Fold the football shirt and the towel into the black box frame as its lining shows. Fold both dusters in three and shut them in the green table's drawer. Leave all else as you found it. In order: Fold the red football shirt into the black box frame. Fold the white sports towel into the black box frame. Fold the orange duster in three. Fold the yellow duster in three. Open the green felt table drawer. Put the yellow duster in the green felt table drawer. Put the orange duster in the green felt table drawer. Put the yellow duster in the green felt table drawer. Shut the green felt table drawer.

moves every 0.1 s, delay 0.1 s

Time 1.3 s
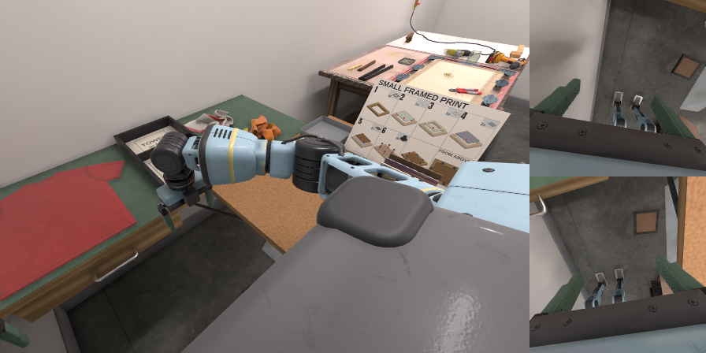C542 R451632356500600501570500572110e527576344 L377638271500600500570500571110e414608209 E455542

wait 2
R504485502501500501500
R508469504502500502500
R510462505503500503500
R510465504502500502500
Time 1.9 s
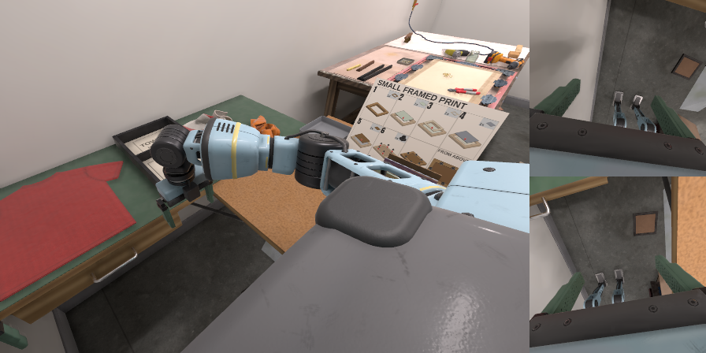C542 R453624357497600503570500572110e532573346 L377637271500600500570500571110e414608209 E455542

R509464505502500502500
R509465505502500502500
R510465504502500503500
R510464504502500503500e512483506
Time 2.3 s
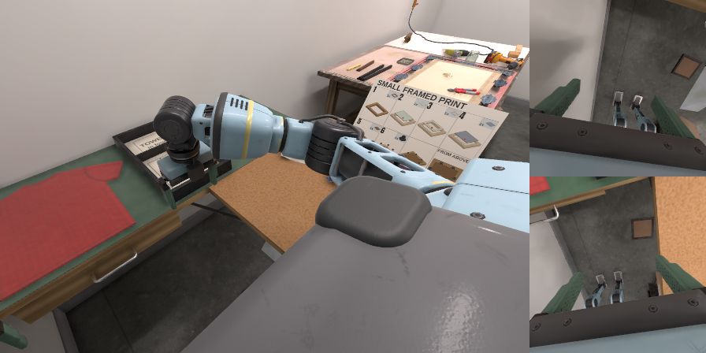C542 R457608359494600506570500572110e537567349 L377638271500600500570500571110e414608209 E455542

R510464505502500502500
R508467504502500502500
R505481502
R502493501
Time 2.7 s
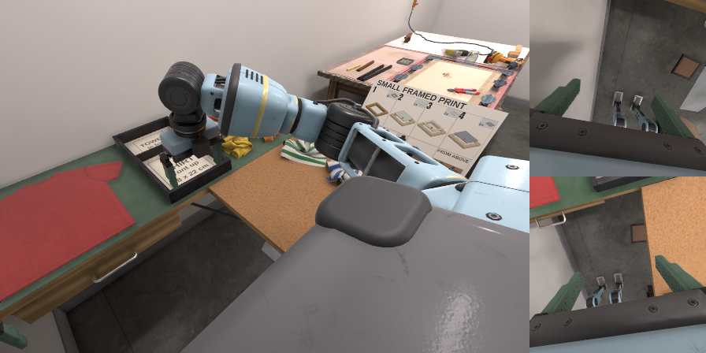C542 R461594360490599510570500572110e540561351 L377638271500600500570500571110e414608209 E455542

hold
hold
hold
B507499500
B518496500
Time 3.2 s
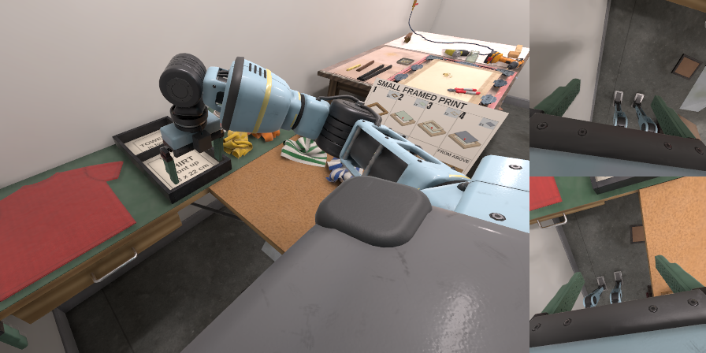C542 R461593360490599509570500572110e540561352 L377638271500600500570500571110e414608209 E455542

B531494500
B542492500
B551490500
B557488500
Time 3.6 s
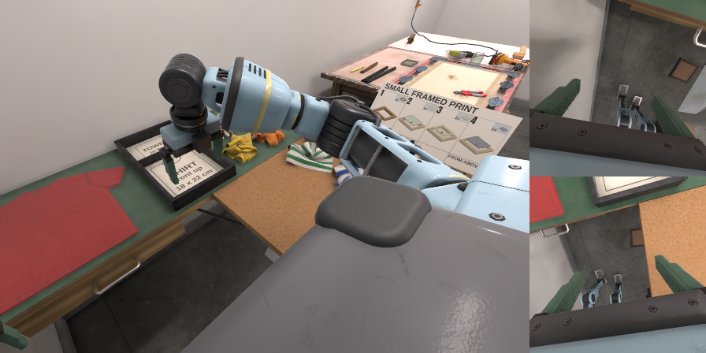C542 R461593360490599510570500572110e539561354 L377638271500600500570500571110e412608211 E455542

B561488500
B562488500
B559488500
B554489500
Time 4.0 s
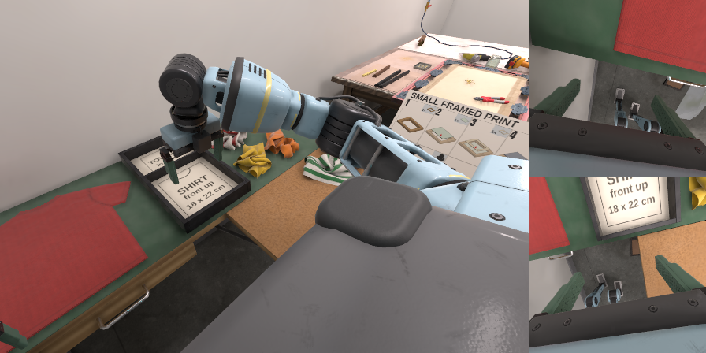C542 R461593360490599509570500572110e539561354 L377638271500600500570500571110e413608211 E455542

R501499499 B546491500
B536493500
B525495500
B513497500
